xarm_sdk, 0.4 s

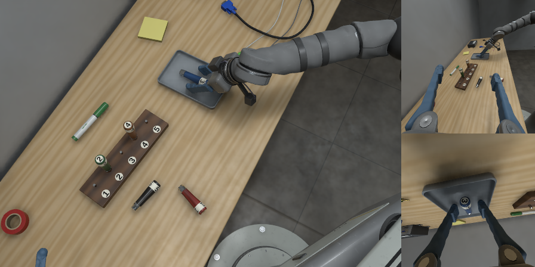R 621 -55 29, 55 30 -78, -47 88 0, 52. L 289 381 260, 75 -61 -25, -66 -67 -34, 124. Camera 153 200 958, 32 -17 -93, -52 -86 -2
right.set_servo_cartesian([621.4, -55.0, 28.6, 179.7, 38.8, -152.3])
right.set_gripper_position(353)
left.set_servo_cartesian([289.1, 381.0, 260.1, -126.4, -65.2, -95.5])
left.set_gripper_position(850)

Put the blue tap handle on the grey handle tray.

right.set_servo_cartesian([611.3, -61.0, 85.4, 179.7, 38.9, -152.3])
